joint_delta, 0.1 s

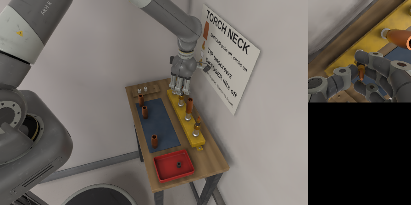R joints -20 56 -36 89 25 58 116, 668 -52 1001, -1 0 -100, -96 -29 1, 9, tips 0 -14 175, 30 0 173, 0 18 178, -30 0 173. Torso joints 937. Base. Camera 126 -442 1611, 47 50 -73, 71 -71 -3

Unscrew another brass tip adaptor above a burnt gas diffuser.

R536478554505452473322491t500521489i500497499m500483494r500498499 B500500500
